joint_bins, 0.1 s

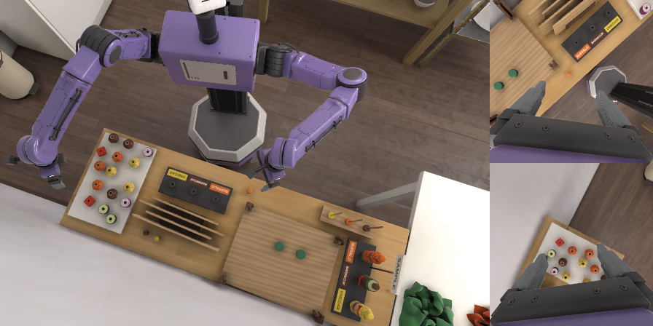R joints 151 1 -24 76 19 -75 -114, 568 -448 270, 14 -28 -95, -90 -43 0, 94. L joints 136 59 65 102 91 101 -55, 494 231 264, 14 -28 -95, -90 -43 -1, 94. Torso joints 698. Base. Camera 701 207 1303, -23 -3 -97, -12 99 0

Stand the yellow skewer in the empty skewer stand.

133 132 136 137 116 152 99 255 126 131 128 132 119 111 165 255 128 128 128 128
